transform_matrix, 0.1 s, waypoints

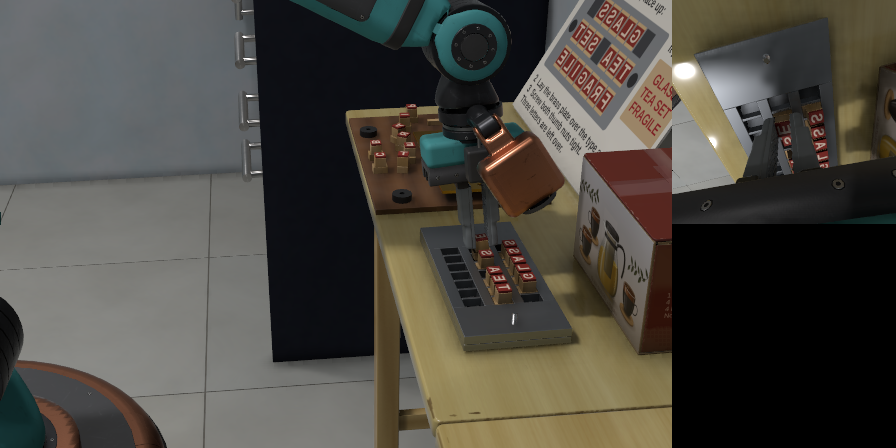R 690 41 46, 11 -12 -99, 98 18 9, 14. Camera 613 -1014 606, -7 88 -46, 100 7 -2
matrix: -0.171 0.979 0.112 0.690 0.976 0.184 -0.119 0.041 -0.137 0.089 -0.987 0.046; gripper: 0.014

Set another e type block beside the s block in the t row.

matrix: -0.174 0.981 0.092 0.690 0.978 0.183 -0.100 0.041 -0.115 0.072 -0.991 0.044; gripper: 0.000
